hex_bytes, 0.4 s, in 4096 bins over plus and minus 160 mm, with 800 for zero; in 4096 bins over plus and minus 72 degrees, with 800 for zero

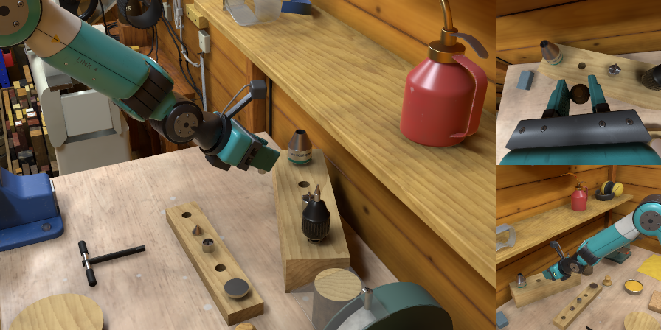R 17 544 883, 71 59 37, 46 0 -89, 33. Camera 703, -1 54 84, 100 2 0

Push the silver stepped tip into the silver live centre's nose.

9C06709CE80980F7F4FFF
